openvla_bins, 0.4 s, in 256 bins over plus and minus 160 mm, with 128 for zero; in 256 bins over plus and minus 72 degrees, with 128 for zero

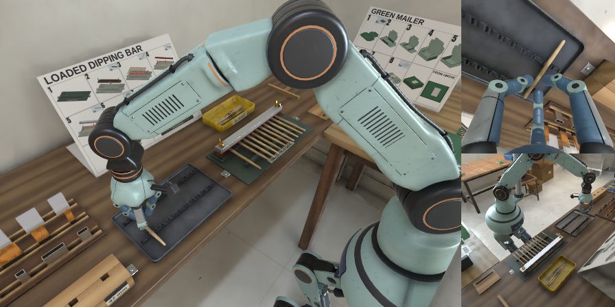R -209 147 698, -2 73 68, -64 51 -57, 20, tips 0 -18 146, 15 9 146, -16 9 146. Base. Camera 634, 2 -73 -68

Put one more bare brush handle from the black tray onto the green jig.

123 143 138 127 129 130 35 128 128 128 128 128 128 128 128 128 128 128 128
